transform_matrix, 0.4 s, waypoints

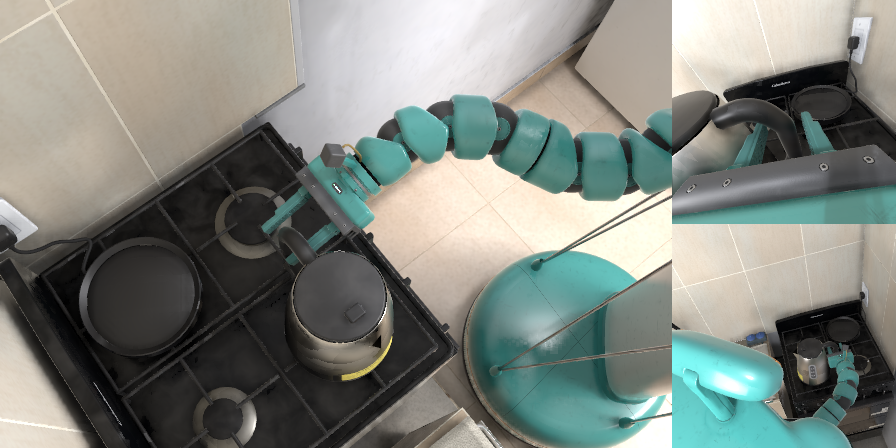R 706 106 198, 68 67 -30, 70 -71 0, 48. Camera 597 394 1113, 4 -33 -94, -99 -13 0
matrix: 0.216 0.701 0.679 0.706 0.206 -0.713 0.670 0.106 0.955 -0.005 -0.298 0.198; gripper: 0.048

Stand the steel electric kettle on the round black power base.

matrix: 0.210 0.701 0.681 0.710 0.205 -0.713 0.671 0.107 0.956 -0.001 -0.293 0.196
